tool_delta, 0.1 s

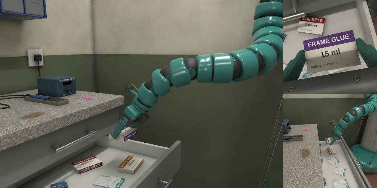R -66 301 827, -51 81 29, 49 0 87, 98. Camera 449, 0 19 98, 100 0 0

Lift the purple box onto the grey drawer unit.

R542486466500500500498
